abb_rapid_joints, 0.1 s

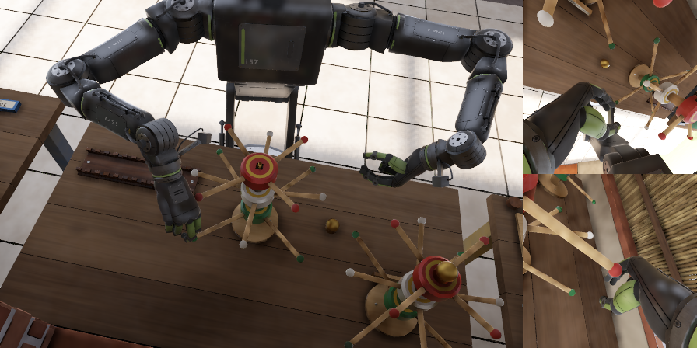R joints 81 51 -74 108 63 -68 18, 535 -187 253, 13 -17 -98, 81 59 1, 30, tips 15 24 125, 23 69 126, 7 69 125, -10 40 66, -21 39 59. L joints 106 76 -111 102 135 -80 75, 362 249 276, -45 -87 -21, -27 -10 96, 30, tips 15 -24 125, 23 -69 125, 6 -69 125, -10 -40 66, -22 -39 59. Torso joints 429. Base. Camera 893 -45 1073, -52 3 -85, -2 100 5
T_ROB_R: MoveAbsJ [80.5,51.1,-74.2,107.9,63.2,-68.1,18.3], vmax, fine, tool0;
T_ROB_R: g_MoveTo 30.2;
T_ROB_R: Set_thumb [15.3,24.1,124.5];
T_ROB_R: Set_index [23.3,69.3,125.7];
T_ROB_R: Set_middle [6.7,69.3,125.1];
T_ROB_R: Set_ring [-9.8,40.3,66.0];
T_ROB_R: Set_little [-21.5,39.2,59.4];
T_ROB_L: MoveAbsJ [105.8,75.6,-111.0,101.7,134.7,-79.9,75.3], vmax, fine, tool0;
T_ROB_L: g_MoveTo 30.3;
T_ROB_L: Set_thumb [15.3,-24.1,124.7];
T_ROB_L: Set_index [23.3,-69.3,125.2];
T_ROB_L: Set_middle [6.5,-69.5,125.3];
T_ROB_L: Set_ring [-9.6,-40.3,65.8];
T_ROB_L: Set_little [-21.6,-38.9,59.4];
Set_torso [428.9];
Set_base [0.0,0.0,0.0];

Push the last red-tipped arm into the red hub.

T_ROB_R: MoveAbsJ [80.7,50.7,-77.2,106.4,62.1,-65.0,18.5], vmax, fine, tool0;
T_ROB_R: g_MoveTo 29.9;
T_ROB_R: Set_thumb [15.4,24.5,124.6];
T_ROB_R: Set_middle [6.7,68.8,125.1];
T_ROB_R: Set_ring [-9.8,40.3,65.8];
T_ROB_R: Set_little [-21.3,39.3,59.5];
T_ROB_L: MoveAbsJ [106.3,75.6,-110.8,101.7,134.9,-80.4,75.7], vmax, fine, tool0;
T_ROB_L: Set_thumb [15.4,-24.2,124.7];
T_ROB_L: Set_index [23.6,-69.1,125.6];
T_ROB_L: Set_middle [6.4,-69.3,125.4];
T_ROB_L: Set_ring [-9.7,-40.3,66.2];
T_ROB_L: Set_little [-21.4,-39.0,59.4];
Set_torso [424.4];
Set_base [0.2,-0.2,0.0];
